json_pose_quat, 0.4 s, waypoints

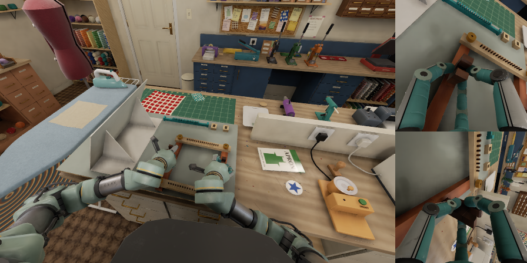R 480 -43 983, 78 -18 -59, 37 -64 68, 17, tips 0 -9 147, 14 7 145, -21 14 147. L 514 175 986, 80 -3 -60, 47 -59 66, 19, tips 0 17 146, 19 -11 147, -13 -5 145. Base. Head 7 44. Camera 107 11 1541, 71 8 -70, 11 -99 0
{"right": {"position": [0.480, -0.043, 0.983], "rotation": [0.260, 0.827, 0.338, 0.368], "gripper": 0.017, "thumb": [0.000, -0.009, 0.147], "index": [0.014, 0.007, 0.145], "middle": [-0.021, 0.014, 0.147]}, "left": {"position": [0.514, 0.175, 0.986], "rotation": [0.213, 0.800, 0.400, 0.394], "gripper": 0.019, "thumb": [0.000, 0.017, 0.146], "index": [0.019, -0.011, 0.147], "middle": [-0.013, -0.005, 0.145]}, "base": [0.000, 0.000, 0.000], "head": [0.114, 0.775]}

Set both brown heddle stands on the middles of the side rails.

{"right": {"position": [0.479, -0.044, 0.967], "rotation": [0.260, 0.826, 0.338, 0.368], "gripper": 0.001, "thumb": [0.000, -0.005, 0.145], "middle": [-0.016, 0.009, 0.145]}, "left": {"position": [0.513, 0.175, 0.971], "gripper": 0.004, "thumb": [0.000, 0.016, 0.145], "index": [0.014, -0.007, 0.144], "middle": [-0.009, -0.006, 0.144]}, "base": [0.000, 0.000, -0.001]}
